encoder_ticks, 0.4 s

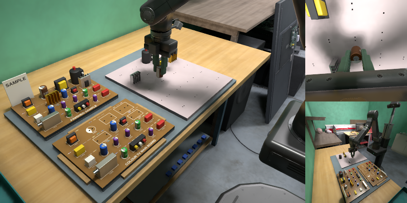R joints -13 46 83 0 52 104, 586 57 846, 0 0 -100, -100 1 0, 23. Torso joints 417. Camera 112 680 1291, 50 -62 -60, -77 -64 1
1895,2568,2989,2045,2636,3236,23,417

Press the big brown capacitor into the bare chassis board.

1762,2591,2938,2047,2666,3368,0,417
